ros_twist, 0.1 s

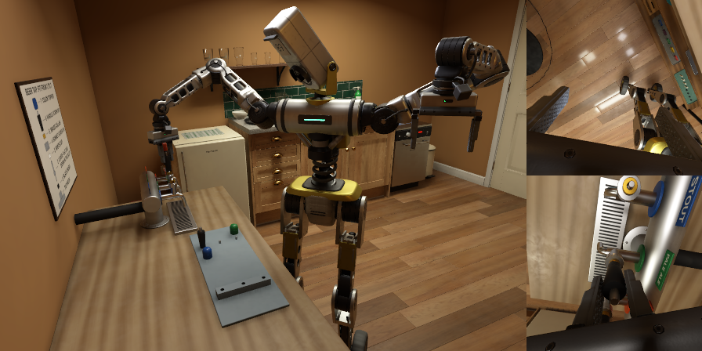R 195 -595 270, 0 0 -100, 93 -36 0, 26. L 330 374 423, 0 0 -100, 0 -100 0, 110. Base. Camera 1198 307 641, -85 -40 -34, -41 91 -5

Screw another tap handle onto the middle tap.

right_twist: {linear: {x: -0.003, y: 0.007, z: -0.001}, angular: {x: 0.00, y: 0.00, z: -2.25}}
right_gripper: {position: 0.000}
left_twist: {linear: {x: 0.000, y: 0.000, z: 0.000}, angular: {x: 0.00, y: 0.00, z: 0.00}}
left_gripper: {position: 0.110}
cmd_vel: {linear: {x: 0.000, y: 0.000}, angular: {z: 0.00}}
